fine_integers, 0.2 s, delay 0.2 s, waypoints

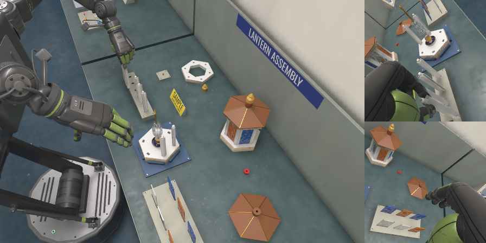R 399 -284 1202, 0 0 -100, 100 0 0, 96, tips 15 -12 123, 21 106 124, 4 106 125, -13 107 122, -28 104 102. L 389 250 948, 2 -4 -100, -47 88 -5, 0, tips 15 -38 124, 16 -57 125, 6 -44 66, -9 -40 58, -21 -39 53. Base. Camera 547 -664 1731, 6 60 -80, 100 -10 0
39898,-28358,120161,-22216,-22202,16,9600,1493,-1203,12306,2112,10564,12424,394,10632,12533,-1255,10668,12163,-2816,10435,10223,38925,25025,94836,-7620,30349,-742,0,1492,-3762,12396,1598,-5715,12479,626,-4388,6640,-946,-4029,5823,-2108,-3946,5333,0,0,0

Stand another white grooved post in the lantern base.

39906,-28355,120151,-22213,-22199,-2,9600,1492,-1201,12307,2112,10562,12425,393,10631,12533,-1256,10666,12164,-2816,10434,10224,39552,15331,96340,-11337,29152,-773,0,1708,-5438,11723,1911,-4136,11809,630,-4494,6272,-952,-4109,5662,-2108,-4046,5133,32,-49,0
